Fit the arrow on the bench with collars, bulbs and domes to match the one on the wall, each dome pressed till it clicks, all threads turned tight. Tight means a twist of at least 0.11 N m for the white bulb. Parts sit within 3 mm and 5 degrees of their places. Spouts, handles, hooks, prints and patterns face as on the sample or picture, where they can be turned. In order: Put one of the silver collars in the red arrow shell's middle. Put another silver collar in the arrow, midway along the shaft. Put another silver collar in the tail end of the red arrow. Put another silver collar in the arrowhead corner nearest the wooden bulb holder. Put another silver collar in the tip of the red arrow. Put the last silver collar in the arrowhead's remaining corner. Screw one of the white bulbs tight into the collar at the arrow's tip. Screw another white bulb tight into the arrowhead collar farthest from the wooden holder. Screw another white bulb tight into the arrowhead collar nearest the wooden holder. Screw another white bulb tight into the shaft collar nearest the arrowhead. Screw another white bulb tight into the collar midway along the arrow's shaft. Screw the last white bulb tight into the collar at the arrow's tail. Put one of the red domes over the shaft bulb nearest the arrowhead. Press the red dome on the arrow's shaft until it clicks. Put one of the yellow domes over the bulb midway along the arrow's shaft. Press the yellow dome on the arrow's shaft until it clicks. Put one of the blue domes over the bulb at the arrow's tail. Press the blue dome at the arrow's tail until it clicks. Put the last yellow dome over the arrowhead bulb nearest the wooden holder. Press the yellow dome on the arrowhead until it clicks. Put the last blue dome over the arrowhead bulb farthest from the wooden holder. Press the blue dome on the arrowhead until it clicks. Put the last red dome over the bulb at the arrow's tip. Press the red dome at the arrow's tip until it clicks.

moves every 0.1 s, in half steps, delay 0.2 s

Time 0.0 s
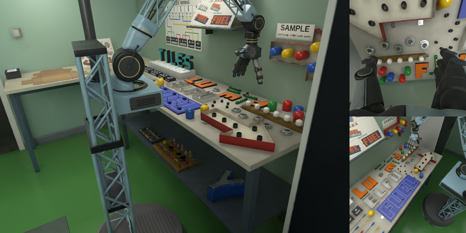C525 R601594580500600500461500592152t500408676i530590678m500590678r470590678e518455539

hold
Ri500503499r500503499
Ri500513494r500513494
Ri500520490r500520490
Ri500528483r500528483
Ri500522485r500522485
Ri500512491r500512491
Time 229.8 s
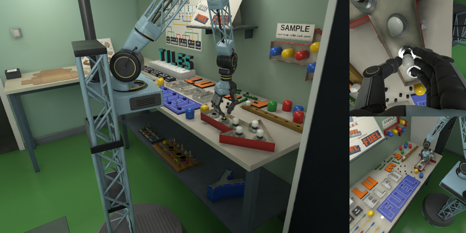C525 R565635557500600500402500482028t500474676i530520677m500525679r470520677e529462523

R502504501501514498500t500509498i500498500r500498500
R500502500500532500500m500492498
R500502500500556500500t500508498
R500502500500578500500t500506498m500493498
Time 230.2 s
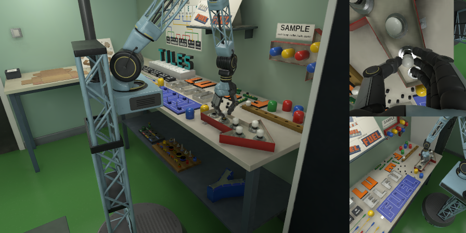C525 R565636557500600500401500489026t500475676i530519677m500524679r470519677e529462524

R500502500500596500500t500504498i500501500m500494498r500501500
R500502500500608500500t500503499i500502501m500495499r500502501
R500502500500614500500t500502500
R500502500500614500500t500503499m500494499r500501500
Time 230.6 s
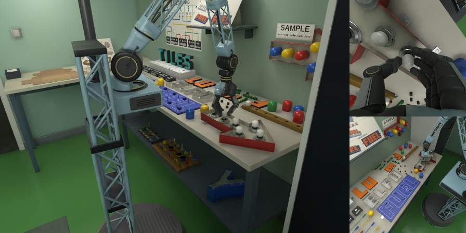C525 R565636557500600500417500556027t500475676i530519677m500525678r470519677e527461532

R500502500498614499500t500504499e484498558
R500502500498614499500
R500502500500614500500t500503499r500501500
R500502500500614500500m500495499
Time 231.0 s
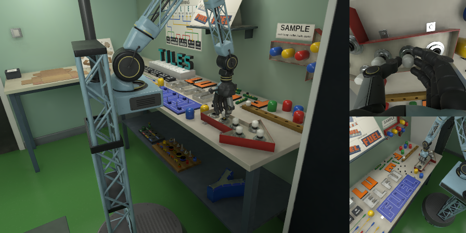C525 R565636557500600500486500599027t500474676i530520678m500524678r470519677e524460542

R500502500500612500500t500504499e483504555
R500502500498612499500
R500500500498614499500t500505499m500494499
R502500499500614500500r500499500
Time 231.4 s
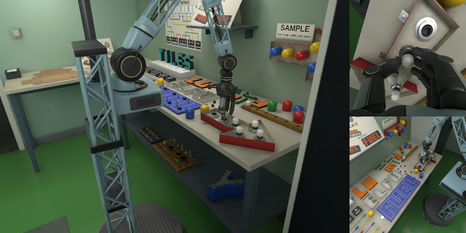C525 R565636557500600500555500584027t500474676i530520678m500525679r470520677e521460550

R502502501500612500500m500494498
R500502500500612500500
R500500500500612500500t500504499m500495499r500501500
R501500498498612499500m500496499
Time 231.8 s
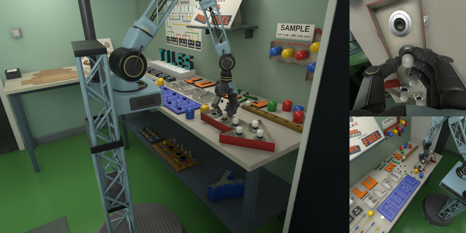C525 R565636557500600500600500505027t500474676i530520678m500524678r470519677e517462563

R501500498498610499500i500501500e479518563
R500500500499608498500t500503499
R501500498501606498500
R501500498500604500500t500504499m500495499
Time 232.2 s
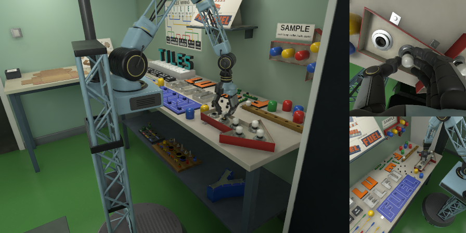C525 R565636557500600500579500438028t500473676i530520678m500524679r470520677e514465572

R502500501500600500500t500506498i500499499r500499500e480526559
R500500500500598500500t500507498
R500500500500598500500
R501500498498596499500m500494498
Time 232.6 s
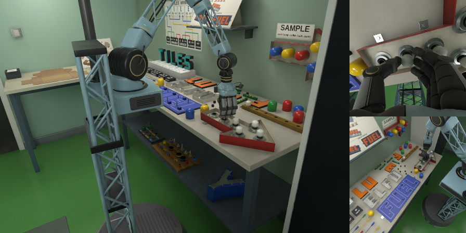C525 R565636557500600500515500401027t500473676i530520677m500524679r470520677e510469583

R501500498498594499500
R501500498501592498500t500505498e482528545
R501500498501590498500
R501500498500590500500m500495498
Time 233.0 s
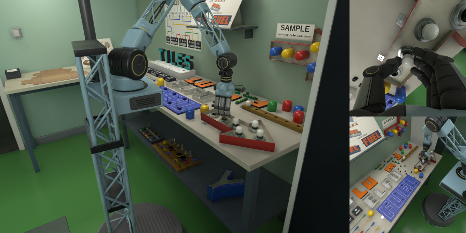C525 R565636557500600500447500415027t500474676i530520677m500524679r470520677e506475593

R502498499500590500500t500506498m500494498
R501498498500588500500t500507498i500499500r500499500
R501498498500580500500t500507498m500492498e487528534
R501500498500568500500t500507498
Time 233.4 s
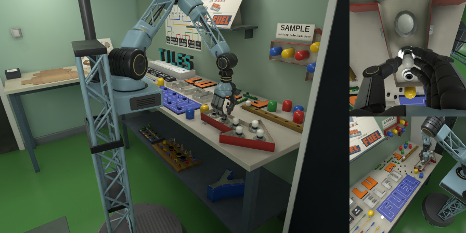C525 R565636557500600500406500466027t500475676i530520677m500525679r470520677e503480601

R500500500500552500500
R498498499500534500500t500505499m500493498
R498498499500518500500t500504499i500501500
Rt500503499r500501500
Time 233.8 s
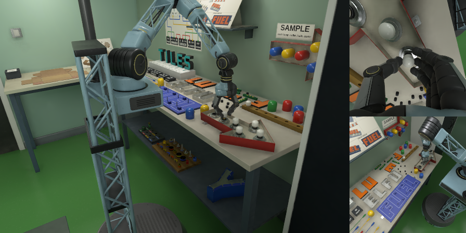C525 R565637557500600500401500513027t500475676i530519677m500525679r470519677e501486607

Rt500503499m500494498
Rt500502499r500502500
Rm500496499r500501500
Rt500501500m500499500r500499500
Rt500501500m500501500r500499500
Rt500499500i500501500r500501500
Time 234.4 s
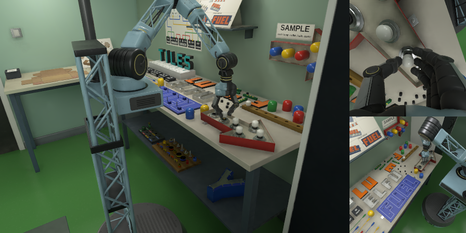C525 R565636557500600500401500516029t500474676i530520677m500526679r470519677e501486607

Rm500501500
Rt500499500i500502500m500501500r500502500
Rt500497500i500504500m500503500r500503500
Rt500494499i500508500m500506499r500509500
Ri500508500m500504499r500509500
Ri500507501
Rt500498500
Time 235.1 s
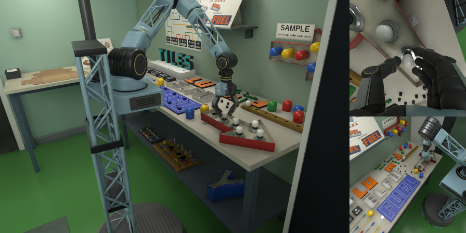C525 R565636557500600500401500515039t500469676i530527677m500531678r470527677e501486607

Rr500502501
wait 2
R500500500500496500500
R500500500500484500500
R501500498500468500500
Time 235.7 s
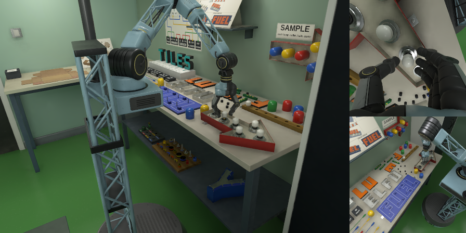C525 R565636557500600500401500515041t500467676i530531678m500531678r470531678e501486607

R501500498500444500500e506486485
R500500500500422500500
R500500500500414500500
R500500500500412500500
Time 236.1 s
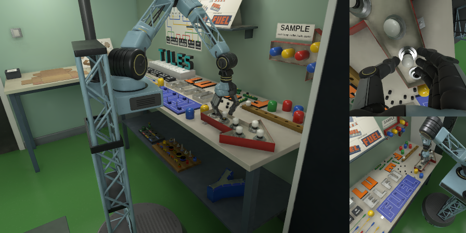C525 R565636557500600500401500484041t500467676i530531678m500531678r470531678e501484605

R501500498500412500500e513476468
R500500500500410500500
R500500500500408500500
R500500500500408500500
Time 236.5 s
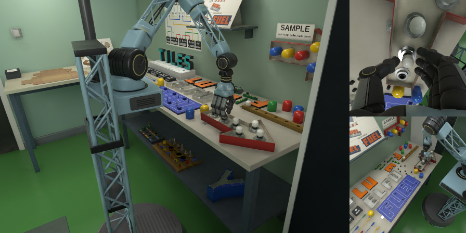C525 R565637557500600500437500422041t500467676i530531678m500531678r470531678e505477596

R501500498500406500500
R500500500499404502500e517478459
R500500500499404502500
R500500500500404500500
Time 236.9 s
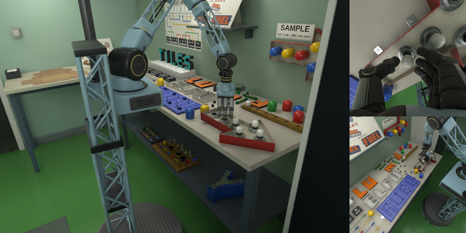C525 R565637557500600500493500400041t500467676i530531678m500531678r470531678e508472589

R500500500500404500500
R498500499500402500500e517482453
R500502500500396500500
R500502500499392502500
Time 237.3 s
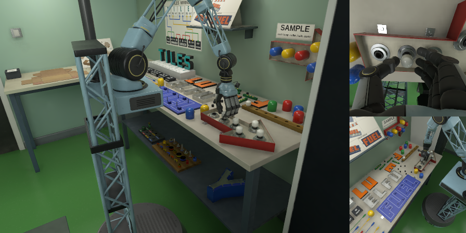C525 R565637557500600500567500426041t500467676i530531678m500531678r470531678e512467577

R501500498501392502500
R500500500501390502500
R500500500500390500500e516488450
R500500500500390500500
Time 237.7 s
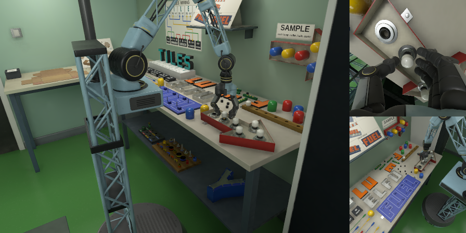C525 R565637557500600500599500486041t500467676i530531678m500531678r470531678e516464568

R498500501502390501500
R500500500502392501500
R501500498500392500500
R500500500500390500500e514496462
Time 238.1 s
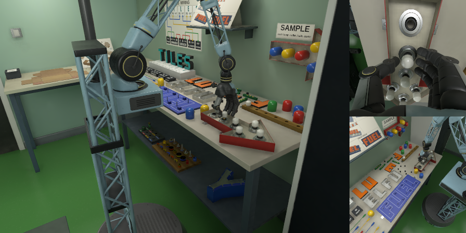C525 R565637557500600500571500570041t500467676i530531678m500531678r470531678e521461554

R500500500500390500500
R500500500499390502500
R500502500499390502500
R500502500500392500500
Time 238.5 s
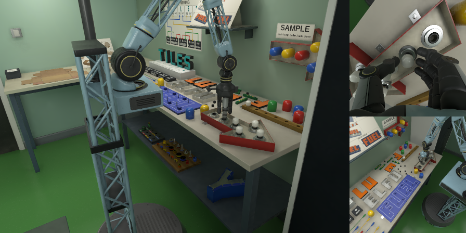C525 R565637557500600500497500600041t500467676i530531678m500531678r470531678e524461546

R500500500500392500500
R498500499502390501500
R500500500502390501500
R500500500500392500500
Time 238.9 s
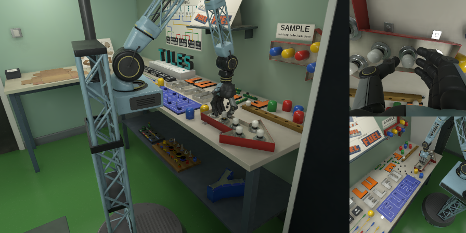C525 R565637557500600499433501574041t500467676i530531678m500531678r470531678e526461539

R500500500500392500500e512506458
R500500500500392500500
R500500500500414500500
R500500500500444500500
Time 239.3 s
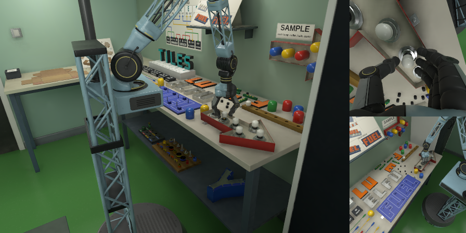C525 R565637557500600500400500493041t500467676i530531678m500531678r470531678e530463526

R498502499502472501500
hold
R501500498
hold
